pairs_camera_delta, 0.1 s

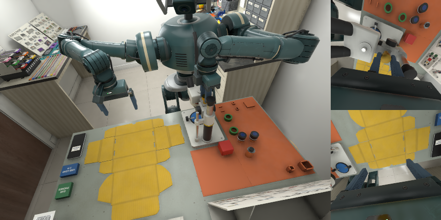R -178 -4 618, 14 67 73, -98 21 0, 110. L 158 -53 612, 14 68 72, 28 67 -69, 26. Base. Camera 667, -14 -67 -73

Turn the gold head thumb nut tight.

R: position x=+0 y=+0 z=+0 | L: position x=+1 y=+1 z=+0 rotation rx=+0.0 ry=+0.9 rz=+0.2 grip=-9 | base forward=+0 left=+0 turn_left=+0.0
